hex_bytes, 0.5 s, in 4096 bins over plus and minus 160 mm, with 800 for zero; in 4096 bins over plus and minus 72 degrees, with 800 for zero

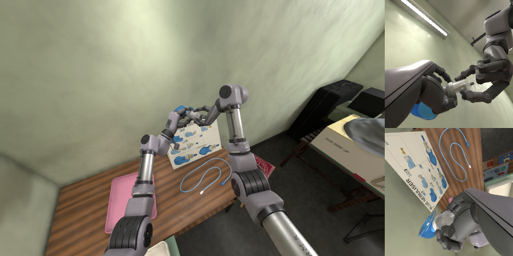R 18 403 507, -86 23 45, 6 93 -36, 26, tips 14 26 124, 22 69 125, 5 65 125, -12 43 56, -28 40 51. L -13 413 522, 75 15 65, 12 93 -35, 20, tips 15 -24 124, 23 -73 125, 5 -45 63, -12 -43 56, -28 -40 51. Base. Head -13 44. Camera 866, 0 70 72, 100 0 0

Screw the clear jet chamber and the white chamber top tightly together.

8127F18107ED7E68C4E1E8168047FE8008008008008008008008008008008008007E98008058A87DB826F328007F47F480080C7F3800800800800800800800800800800800800800800
